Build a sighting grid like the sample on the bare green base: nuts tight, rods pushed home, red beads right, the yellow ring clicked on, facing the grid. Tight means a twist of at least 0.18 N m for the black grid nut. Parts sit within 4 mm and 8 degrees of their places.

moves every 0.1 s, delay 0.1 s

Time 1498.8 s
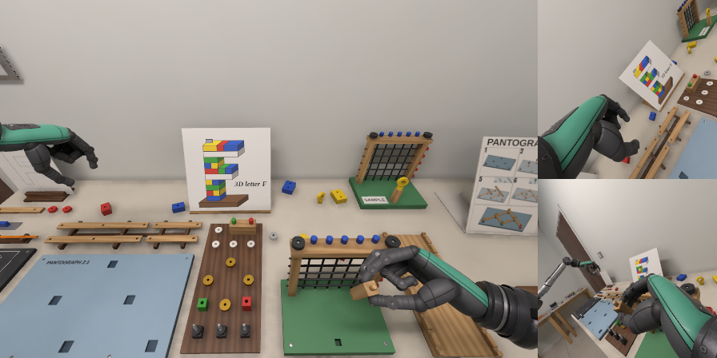C540 R542586290406530486479478595013t516532624i524559625m507560625r490543556l478542551e614570195 L404574345506599513457514411023t516480624i515427626m506457574r490460566l479461560e381563242 E500535

R501551495486512500500e491499486
R500552498488511500500
R500535499
R500513500498502499500
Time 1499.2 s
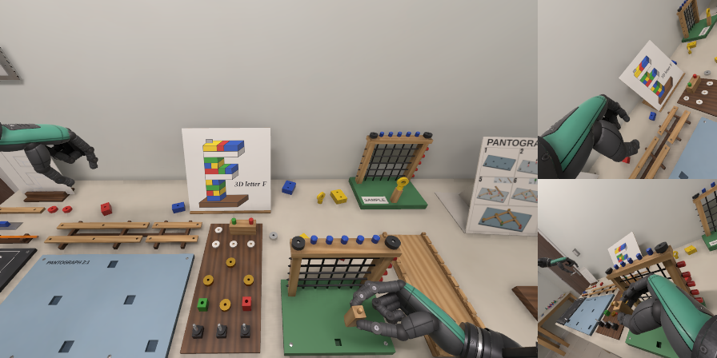C540 R542606288404527496494496600013t516532624i524559625m507560625r490543556l478542551e609571188 L404574345506599513457514411023t516480624i515427626m506457574r490460566l479461560e381563242 E500535

hold
R500499500
R500503499499501500500
R500521499495504500500
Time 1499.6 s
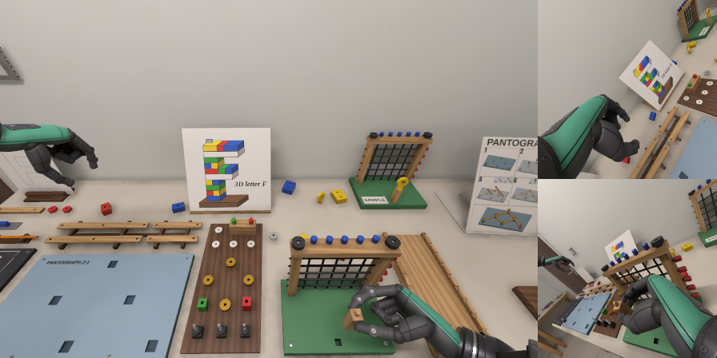C540 R542607288404528496495496600013t516532624i524559625m507560625r490543556l478542551e608572188 L404574345506599513457514411023t516480624i515427626m506457574r490460566l479461560e381563242 E500535

R500539499492506500500
R500541499494505500500e492513502
R500530500497503500500e493511502
R500517500e496507502
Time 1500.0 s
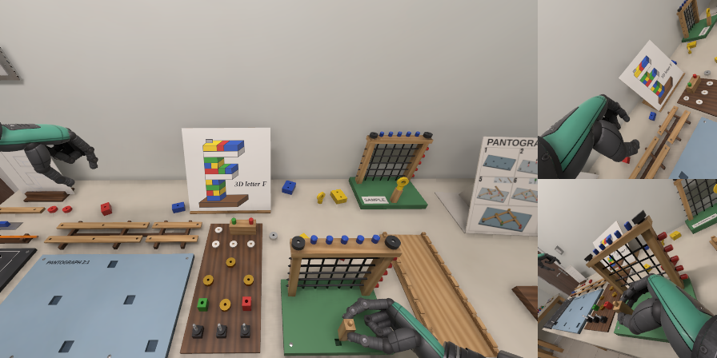C540 R542621288404527500502504600013t516532624i524559625m507560625r490543556l478542551e606575188 L404574345506599513457514411023t516480624i515427626m506457574r490460566l479461560e381563242 E500535

R500509500
R500504500
R500501500
hold
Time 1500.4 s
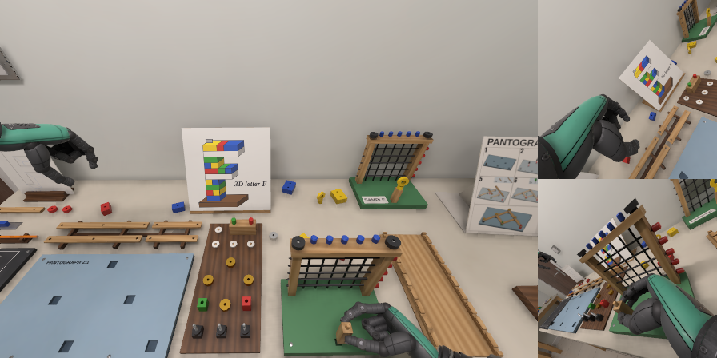C540 R542625288404528501502505600013t516532624i524559625m507560625r490543556l478542551e604577189 L404574345506599513457514411023t516480624i515427626m506457574r490460566l479461560e381563242 E500535

hold
R500500500
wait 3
R500501500
hold
R501503500500499500500
R501504500501498501500
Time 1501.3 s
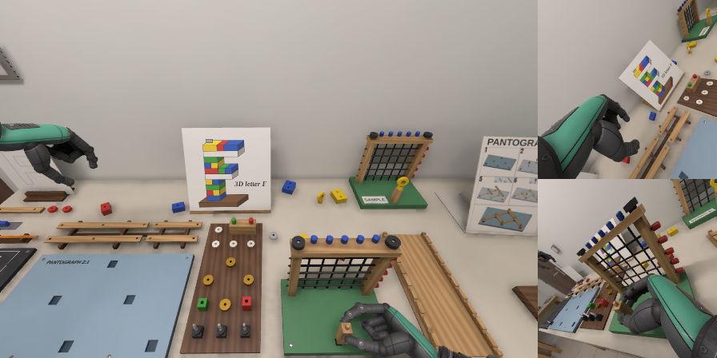C540 R542625288404528501502505600013t516532624i524559625m507560625r490543556l478542551e604578189 L404574345506599513457514411023t516480624i515427626m506457574r490460566l479461560e381563242 E500535

R501504501
R500504501501498501500
R500503500
hold
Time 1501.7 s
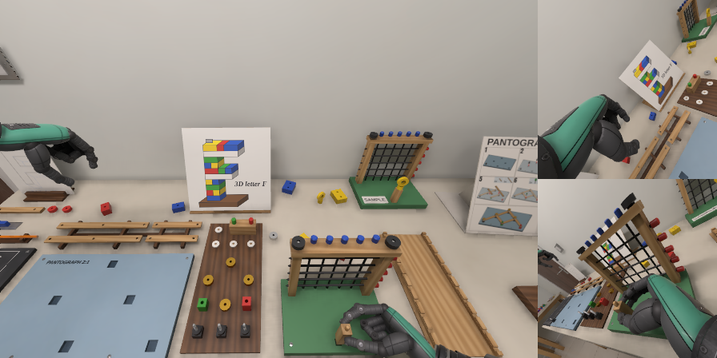C540 R542627288404526498499504600013t516532624i524559625m507560625r490543556l478542551e603579190 L404574345506599513457514411023t516480624i515427626m506457574r490460566l479461560e381563242 E500535

R500500500
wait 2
R500501501
hold
R500502500
hold
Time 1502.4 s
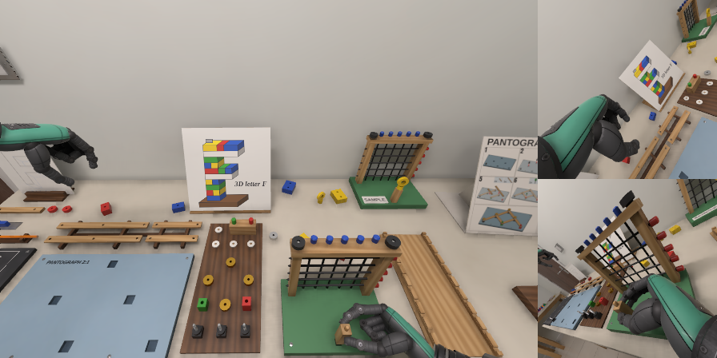C540 R542627289404526498499504600013t516532624i524559625m507560625r490543556l478542551e603580191 L404574345506599513457514411023t516480624i515427626m506457574r490460566l479461560e381563242 E500535

R500502500
R500502500
R500503500
R500503500
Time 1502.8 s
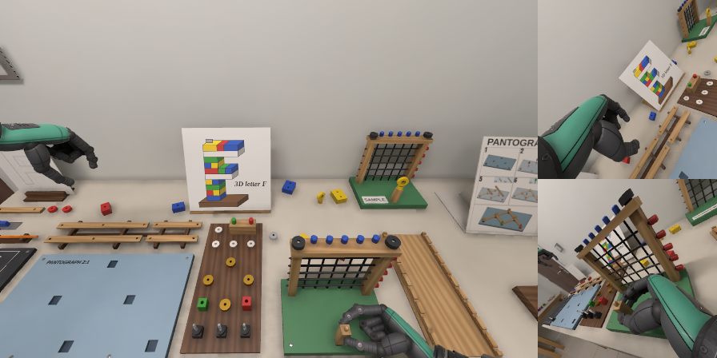C540 R542628289404526498499504600013t516532624i524559625m507560625r490543556l478542551e603581191 L404574345506599513457514411023t516480624i515427626m506457574r490460566l479461560e381563242 E500535

R500503500
hold
hold
R500500500
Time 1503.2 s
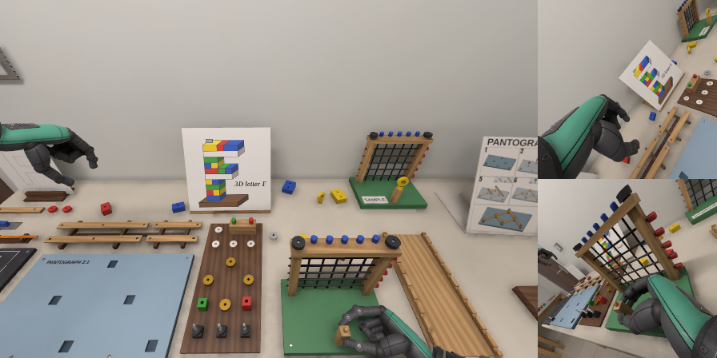C540 R542630288404526498499504600013t516532624i524559625m507560625r490543556l478542551e602581191 L404574345506599513457514411023t516480624i515427626m506457574r490460566l479461560e381563242 E500535

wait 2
R500503500
R500506500
R500507500
R500505500
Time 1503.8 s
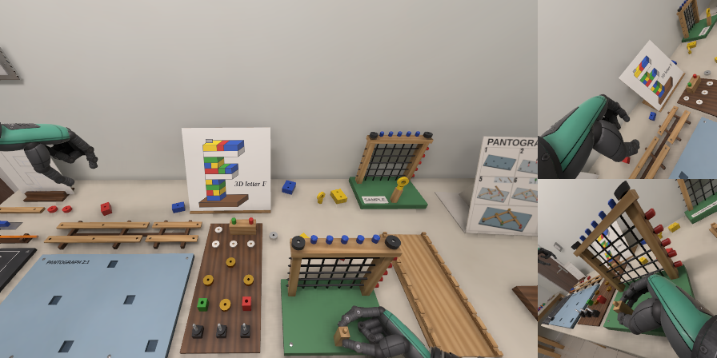C540 R542631288404526498499504600013t516532624i524560625m507560625r490543556l478542551e602582191 L404574345506599513457514411023t516480624i515427626m506457574r490460566l479461560e381563242 E500535

R500503500
hold
R500502500
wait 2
R501501500t499512497i498494499m499495498
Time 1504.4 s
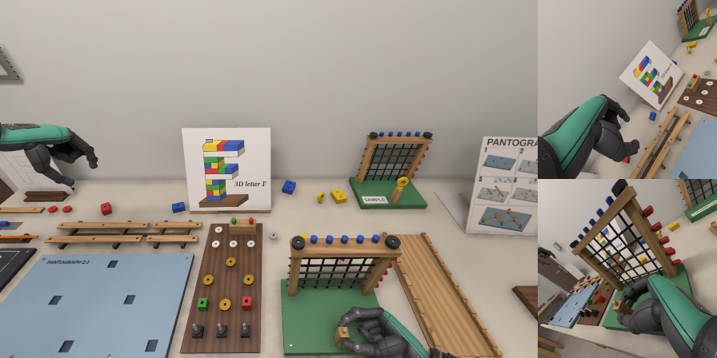C540 R542632289404526498499503600013t517532624i525560625m507560625r490543556l478542551e601583192 L404574345506599513457514411023t516480624i515427626m506457574r490460566l479461560e381563242 E500535

R502501500t500504499i499498499m500498499
Rt500499500i500501500m500501500
R503500500t500499500
R513497500t500498500i500502500m500502500
R522490500501499500500t500498500i500502500m500503500
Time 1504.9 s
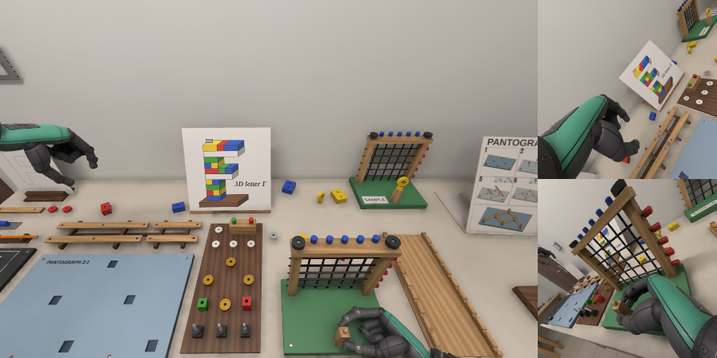C540 R543632289404526498499504600016t517530625i524561626m507562625r490543556l478542551e601583191 L404574345506599513457514411023t516480624i515427626m506457574r490460566l479461560e381563242 E500535

R521475501501498500500t500495500i500506500m500506500r500499501l500499501e514484498
R513459501502497500500t499495500i500507500m500507500r500500503l500500503e518478498
R505448501502495500500m500505500r500498506l501498505
R501444501503495500500r500499503l500499503
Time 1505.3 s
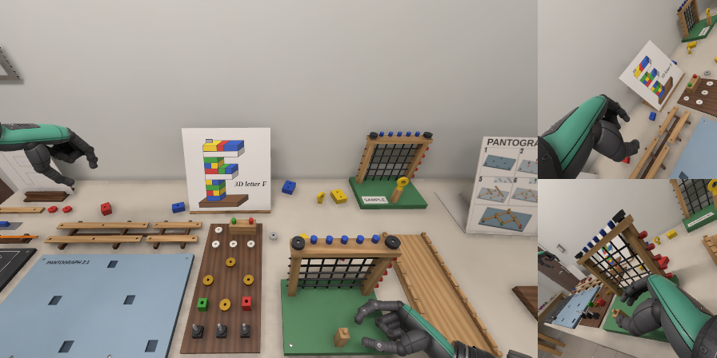C540 R550623289404527496497502600026t517526625i524566626m507567625r490542557l478541552e606577191 L404574345506599513457514411023t516480624i515427626m506457574r490460566l479461560e381563242 E500535

R499442501503495500500t499500500r500497504l501497504e508483495
R499442502503494500500r500499505l501499503e503491496
R499442507504493500500l501499503e502501503
R500444513504492499500r500500502e509503515
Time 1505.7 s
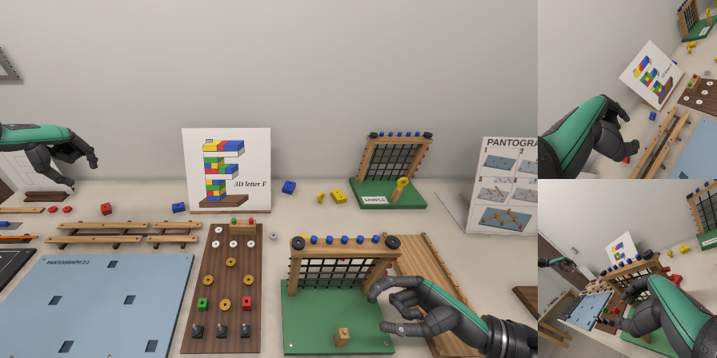C540 R551600289405528490489498599030t516524625i524569626m507569625r490540563l479538557e610570189 L404574345506599513457514411023t516480624i515427626m506457574r490460566l479461560e381563242 E500535

R500449523505491496500r500500501l500500501e522499534
R500455534506489494500e533492552
R500467545507488492500e537482570
R499478550508488491500e534471575
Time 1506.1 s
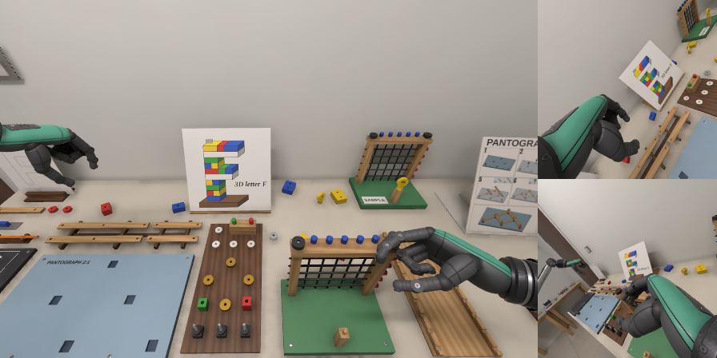C540 R551579298408535480476492597030t515524625i524569626m507569625r490540566l479539559e618569202 L404574345506599513457514411023t516480624i515427626m506457574r490460566l479461560e381563242 E500535

R500488542506491492500e524466561
R500495531504494494500e514470543
R499499524504496495500e507476533
R501500522504497495500e503486527
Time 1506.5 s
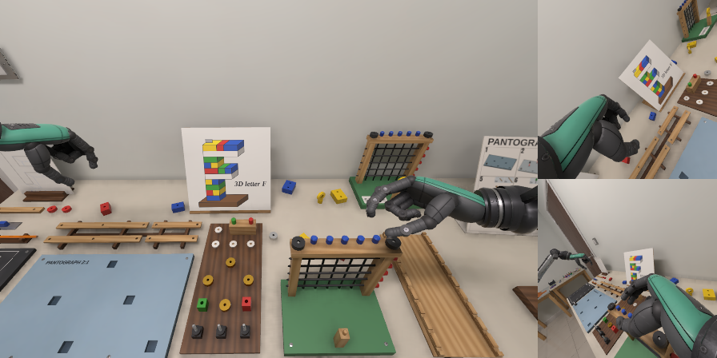C540 R551573314416546470461488591030t515524625i524569626m507569625r490540566l478539559e629556227 L404574345506599513457514411023t516480624i515427626m506457574r490460566l479461560e381563242 E500535

R502500523504497495500e498501525
R501499529504496494500e490523531
R499498535505495492500e482536539
R498498539505495490500e476536545
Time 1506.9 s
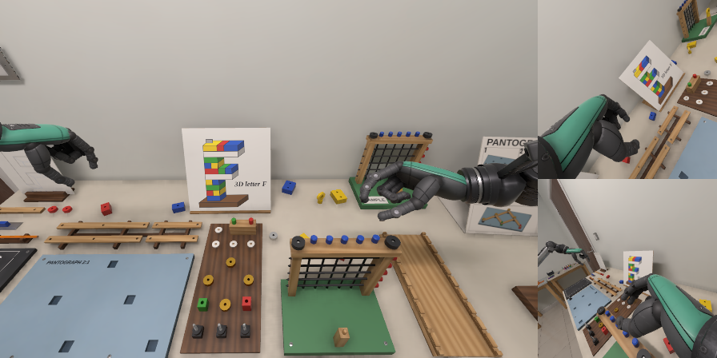C540 R551573324422554469455486588030t515524625i524569626m507569625r490540566l478539559e628557239 L404574345506599513457514411023t516480624i515427626m506457574r490460566l479461560e381563242 E500535

R498497546507495487500
R497496552508495485500
R497495555509495483500
R498496554509497482500
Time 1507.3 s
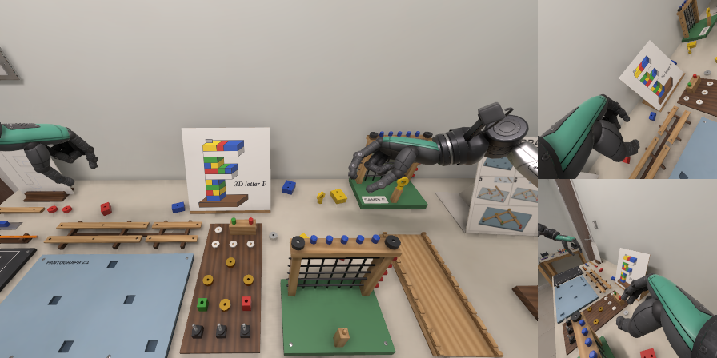C540 R551573342435569468446488583030t515524625i524569626m507569625r490540566l478539559e617567260 L404574345506599513457514411023t516480624i515427626m506457574r490460566l479461560e381563242 E500535

R499498551510498481500
R499500547510499481500
R499505543510500481500
R499510539510501482500
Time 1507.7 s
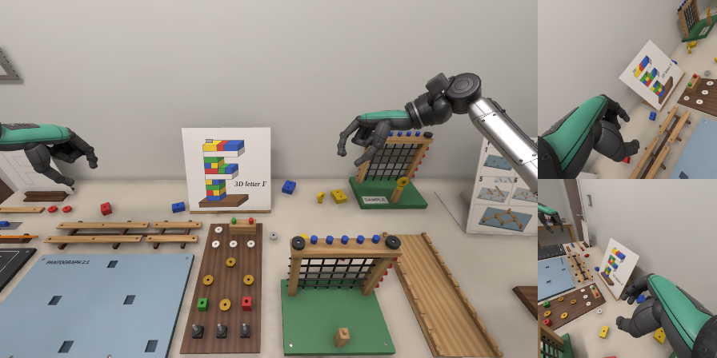C540 R551573363456586475440493580030t515524625i524569626m507569625r490540566l478539559e605561280 L404574345506599513457514411023t516480624i515427626m506457574r490460566l479461560e381563242 E500535

R499518533511502482500
R498525527511503482500
R498533519511504483500
R498539512510504484500e501508496
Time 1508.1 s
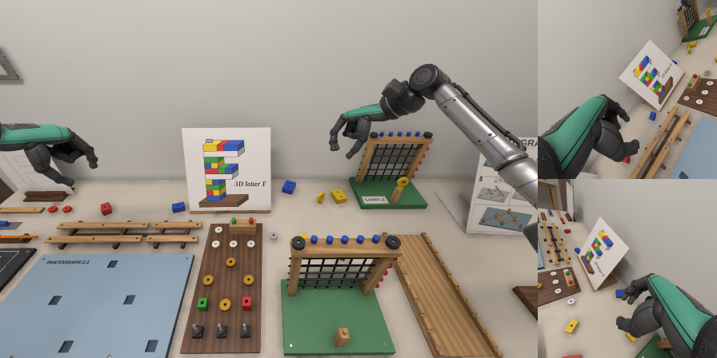C540 R551580378479597487441498580030t515524625i524569626m507569625r490540566l478539559e597557287 L404574345506599513457514411023t516480624i515427626m506457574r490460566l479461560e381563242 E500535

R500539505508504486500
R500533502507504490500
R499521500504503494500
R499508499502501498500
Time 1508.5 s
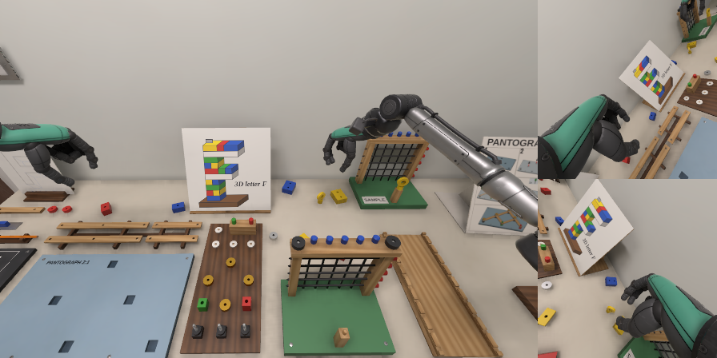C540 R551595382499600499445500584030t515524625i524569626m507569625r490540566l478539559e597560286 L404574345506599513457514411023t516480624i515427626m506457574r490460566l479461560e381563242 E500535

hold
hold
hold
R500505500e498508500 L500504500e501505501
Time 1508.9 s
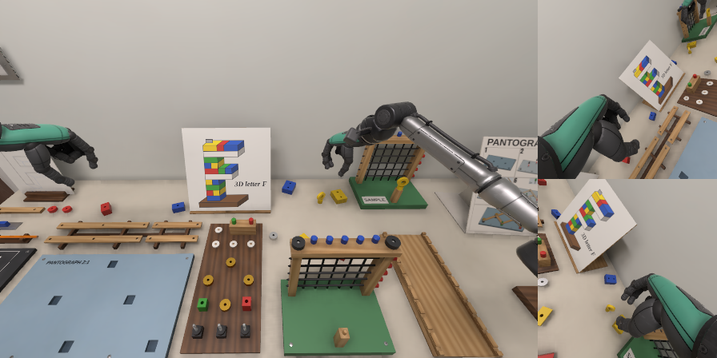C540 R551597382500600501446500584030t515524625i524569626m507569625r490540566l478539559e597561285 L404574345506599513457514411023t516480624i515427626m506457574r490460566l479461560e381563242 E500535

R500513500e496521501 L500512500e501515502
R500523500499500500500e496533502 L500522501499500500500e502524503
R500528501e496538502 L500528501e502530503
R500528501e497536502 L500528501e502530502
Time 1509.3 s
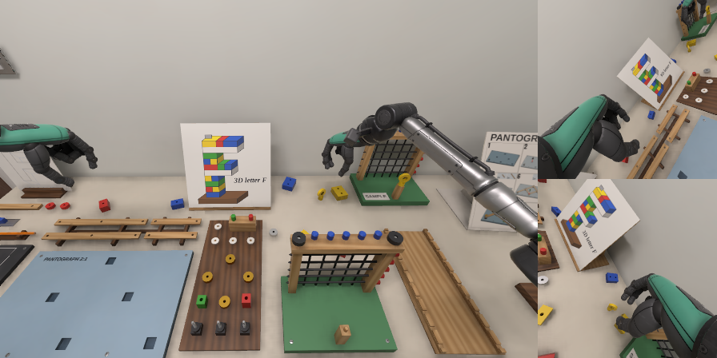C541 R551599380500600500446500584030t515524625i524569626m507569625r490540566l478539559e596564284 L404575344506599512457514411023t516480624i515427626m506457574r490460566l479461560e381564242 E500535

R500523500e499532502 L500524500e501527502
R500520499e500530502 L500521499e501526503
R500519500e500529503 L500519499e501526503
R499519500e500529503 L500519500e501526504
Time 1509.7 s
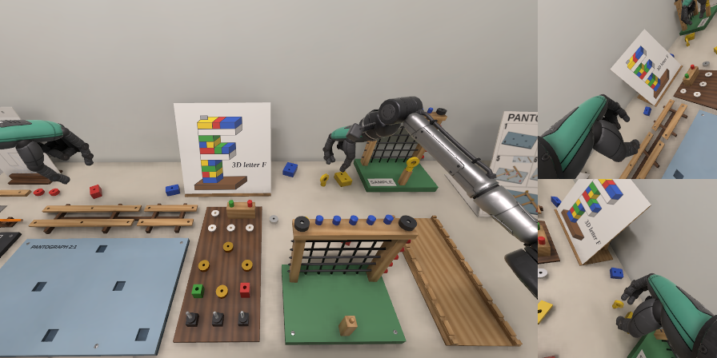C543 R551599376500600500446500584030t515524625i524569626m507569625r490540566l478539559e596568280 L404575340506599512457514411023t516480624i515427626m506457574r490460566l479461560e382566238 E500535

R500519500e500529503 L500519500e501526504
R500517500e500530503 L500517500e501527504
R500511499e501528505 L501512499e500525505
R500502499501500500500e500518504 L501503498501500500500e500516504
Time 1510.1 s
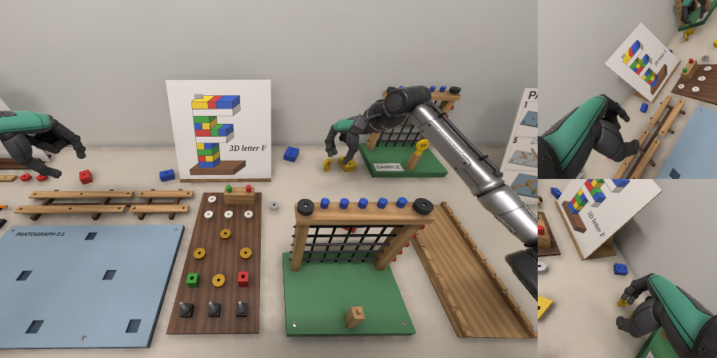C545 R551597372500600500446500584030t515524625i524569626m507569625r490540566l478539559e596570277 L404573335506599512457514411023t516480624i515427626m506457574r490460566l479461560e383566235 E500535

Re499507501 L500498499
hold
hold
R500502500
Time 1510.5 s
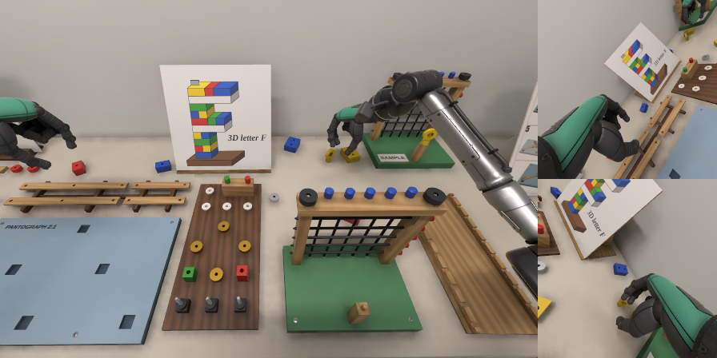C546 R551592370500600501446499584030t515524625i524569626m507569625r490540566l478539559e595570276 L404569333506599513457515411023t516480624i515427626m506457574r490460566l479461560e382566234 E500535

hold
Re507493501
Re513485501
Re516481501
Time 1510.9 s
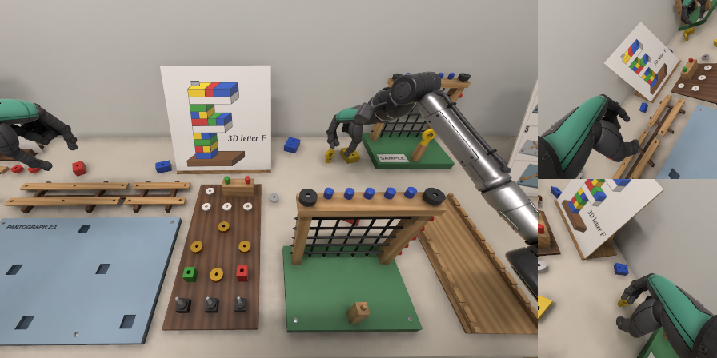C546 R551593370500600501446500584030t515524625i524569626m507569625r490540566l478539559e596569276 L404569333506599513457514411023t516480624i515427626m506457574r490460566l479461560e383566234 E500535

Re514480500
Re512481500
R501500500
hold
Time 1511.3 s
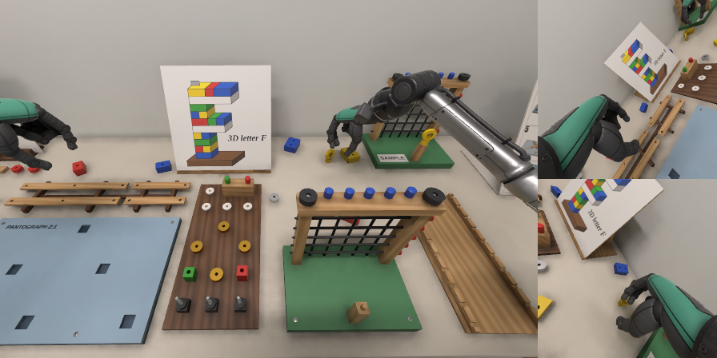C546 R551593370501600501446499584030t515524625i524569626m507569625r490540566l478539559e602561276 L404569333506599513457514411023t516480624i515427626m506457574r490460566l479461560e383566234 E500535

hold
hold
R498503512t500503500i499499500m500499500
R497506524t500508498i499497499m500497499r500500499
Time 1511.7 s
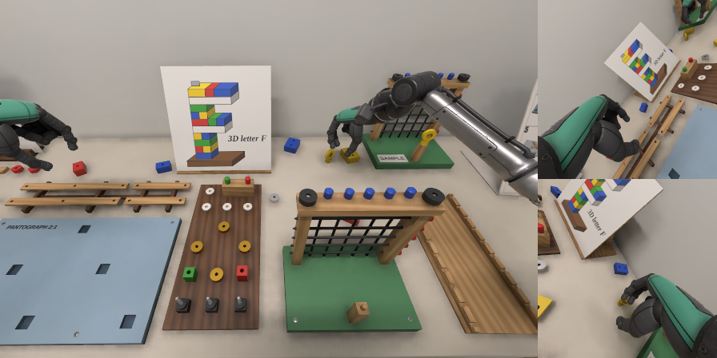C546 R551593370500600501446500584030t515524625i524569626m507569625r490540566l478539559e603561276 L404570333506599513457514411023t516480624i515427626m506457574r490460566l479461560e383566234 E500535

R495511533t500502500i500497500m500498500r500500501
R496516534500499500500t500504499i500498500m500498500r500501500
R497519523t500507498i500497499m500497499r500500498l500501498
R499518510t500499500i499500500m500499500r500500501l501500500
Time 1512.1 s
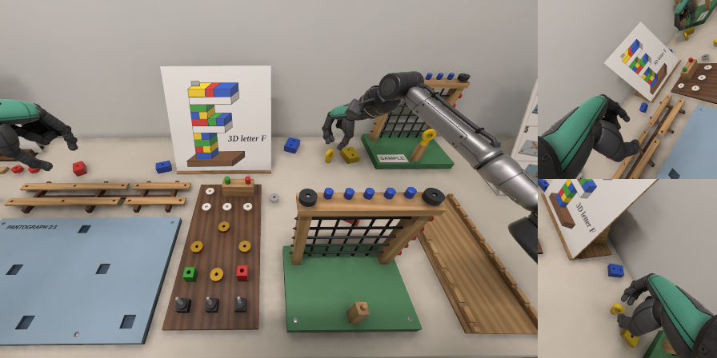C546 R550597381500600500445500584023t515529624i524566625m507567625r490540566l478539559e592560284 L404570333506599513457514411023t516480624i515427626m506457574r490460566l479461560e383566234 E500535

R500513503i500501500r500500501
R501507501
R501504500l500500501
R500502500
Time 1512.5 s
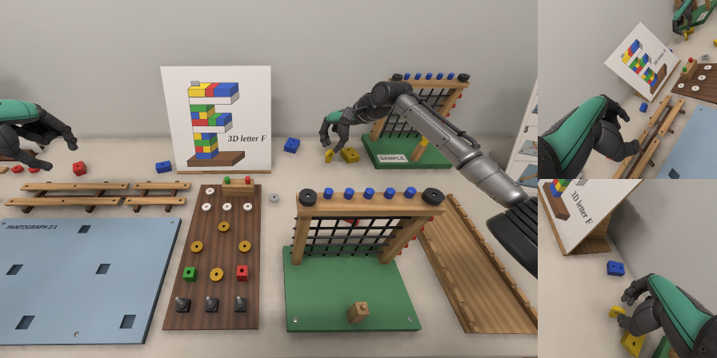C546 R549603384500600500445500584022t515529624i523566625m507566625r490540566l479539559e589561285 L404569333506599513457514411023t516480624i515427626m506457574r490460566l479461560e382566234 E500535

Rt500499500
hold
R500500500
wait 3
R500501499
R501503499500501500500
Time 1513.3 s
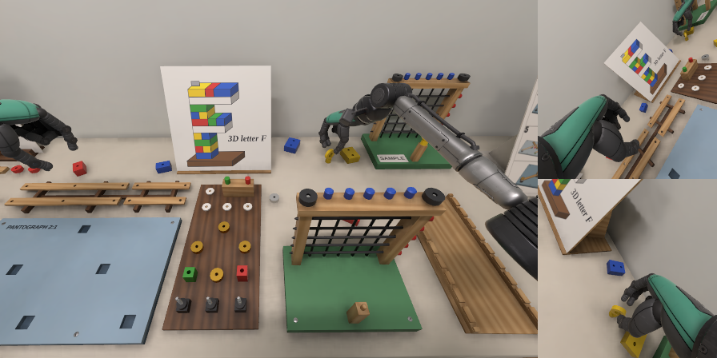C546 R550604385500600501445500584024t515527624i524567625m507566625r490541566l479539560e589561285 L404570333506599513457514411023t516480624i515427626m506457574r490460566l479461560e383566234 E500535

R501510499
R500515499
R500517500
R500514500
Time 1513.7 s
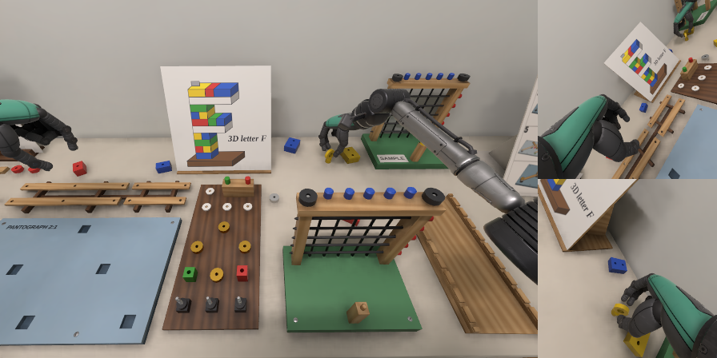C546 R550607384500600500446500584024t515527624i524567625m507566625r490541566l479539560e589563285 L404570333506599513457514411023t516480624i515427626m506457574r490460566l479461560e383566234 E500535

R500510500
R500505500
R500501500
hold
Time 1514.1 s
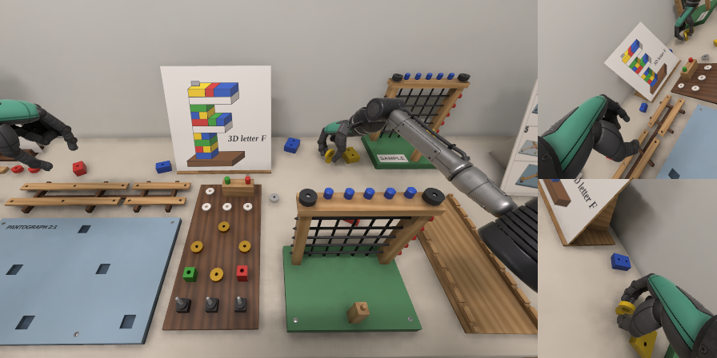C546 R550612384500600500446500584024t515527624i524567625m507566625r490541566l479539560e588564284 L404570333506599513457514411023t516480624i515427626m506457574r490460566l479461560e383566234 E500535

hold
Rt500502500i500498500m500498500
Rt500504500i500496500m500495500
Rt500504500i500496500
Rt500504500i500496500m500495500
Rt500504500i500496500m500495500
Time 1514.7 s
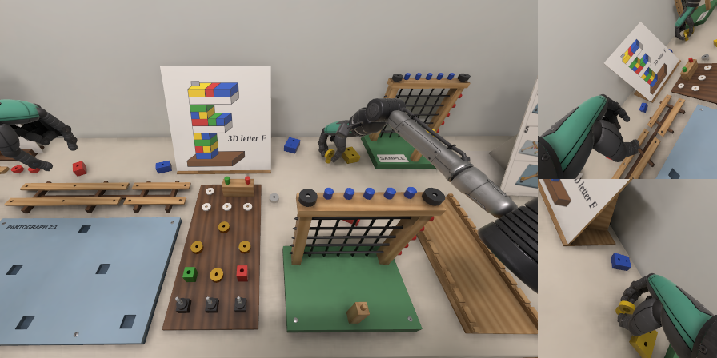C546 R550612384500600500446500584017t515530624i524563625m507562625r490541566l479539560e588564284 L404570333506599513457514411023t516480624i515427626m506457574r490460566l479461560e383566234 E500535

Ri500496500m500495500
Rt500504500i500495500m500495500
Rt500504500i500495500m500495500
Rt500504500i500495500m500495500
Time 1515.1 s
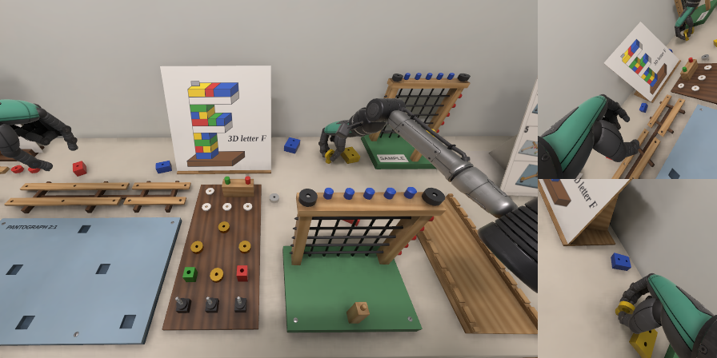C546 R550612384500600500446500584008t515534624i524559625m507557625r490541566l479539560e588564284 L404570333506599513457514411023t516480624i515427626m506457574r490460566l479461560e383566234 E500535

Rt500499500i500495500m499500500
Rt500506498i499498499m499497498r500500499
Rt502517494i498494497m499492496r500500497l500501498
Rt503528488i497490495m499488493l501500497
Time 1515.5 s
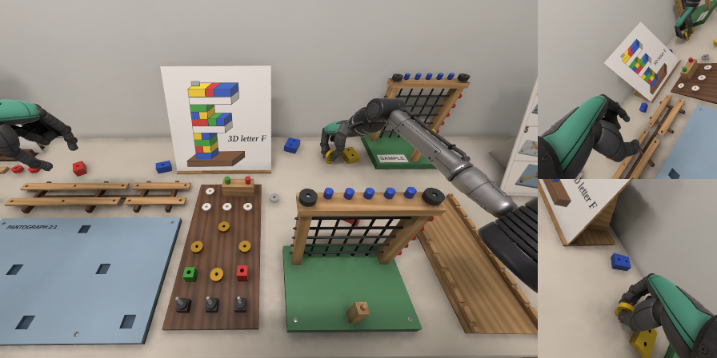C546 R550612384500600501446500584006t515534625i524555626m506555626r490541566l479539560e588564284 L404570333506599513457514411023t516480624i515427626m506457574r490460566l479461560e383566234 E500535

Rt503528488i498488495m499487493r500500497
Rt502523491i498489496m499489494r500500497l501501497
R500497500r500500497l501500497
R500493500r500500497e504495501
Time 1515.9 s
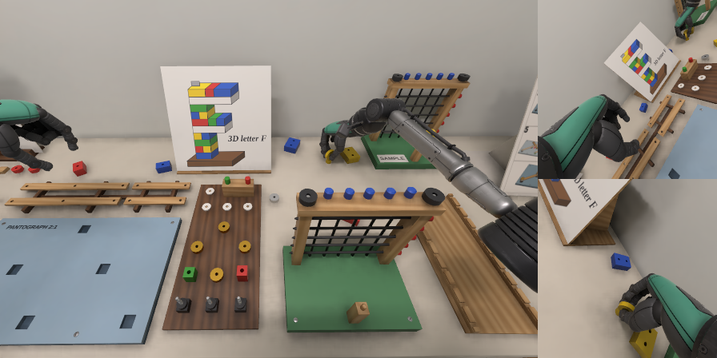C546 R550612384500600500446500584002t515537624i524555625m505554625r490540563l479539557e588564284 L404570333506599513457514411023t516480624i515427626m506457574r490460566l479461560e383566234 E500535

R500488500i498489495r500500497l500500498
R500485500
R500485500t502522491r500501497l500500498
R500487499
